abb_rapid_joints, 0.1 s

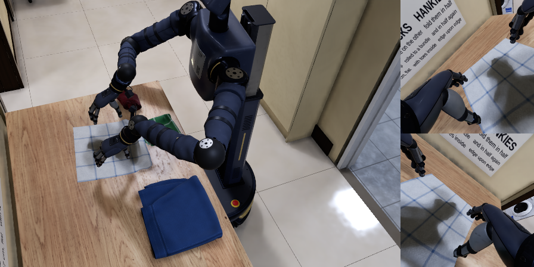R joints 54 20 -67 113 26 -95 69, 499 -1 874, -1 5 -100, 100 8 0, 89, tips 15 -5 125, 21 99 126, 4 99 126, -13 99 122, -28 100 105. L joints 94 61 -112 121 48 -52 69, 508 212 874, -1 -5 -100, -99 17 0, 90, tips 15 6 124, 21 -99 126, 4 -100 125, -13 -99 122, -28 -100 105. Torso joints 655. Base. Camera 552 1165 2046, -25 -62 -74, -95 31 6
T_ROB_R: MoveAbsJ [53.9,20.4,-67.0,112.6,25.9,-94.8,69.2], vmax, fine, tool0;
T_ROB_R: g_MoveTo 89.2;
T_ROB_R: Set_thumb [15.2,-5.3,124.5];
T_ROB_R: Set_index [20.9,98.9,126.0];
T_ROB_R: Set_middle [3.8,98.9,125.7];
T_ROB_R: Set_ring [-12.5,99.2,122.0];
T_ROB_R: Set_little [-27.8,99.6,104.9];
T_ROB_L: MoveAbsJ [93.8,60.6,-111.6,120.6,47.9,-51.7,68.6], vmax, fine, tool0;
T_ROB_L: g_MoveTo 90.2;
T_ROB_L: Set_thumb [15.0,5.7,124.2];
T_ROB_L: Set_index [21.1,-99.4,125.6];
T_ROB_L: Set_middle [3.8,-99.6,125.3];
T_ROB_L: Set_ring [-12.7,-99.3,121.6];
T_ROB_L: Set_little [-27.8,-99.8,104.8];
Set_torso [654.8];
Set_base [0.0,0.0,0.0];

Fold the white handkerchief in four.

T_ROB_R: MoveAbsJ [53.5,20.5,-67.3,112.1,25.4,-94.1,69.2], vmax, fine, tool0;
T_ROB_R: g_MoveTo 88.7;
T_ROB_R: Set_thumb [15.3,-5.2,124.6];
T_ROB_R: Set_index [20.8,98.8,126.0];
T_ROB_R: Set_middle [3.9,98.4,125.6];
T_ROB_R: Set_ring [-12.5,99.4,122.0];
T_ROB_R: Set_little [-27.7,98.7,104.8];
T_ROB_L: MoveAbsJ [93.0,60.3,-111.5,120.4,46.8,-51.7,69.6], vmax, fine, tool0;
T_ROB_L: g_MoveTo 89.5;
T_ROB_L: Set_thumb [15.1,5.2,124.2];
T_ROB_L: Set_index [21.0,-99.2,125.8];
T_ROB_L: Set_middle [3.8,-98.9,125.2];
T_ROB_L: Set_ring [-12.7,-99.5,121.6];
T_ROB_L: Set_little [-27.7,-99.7,104.8];
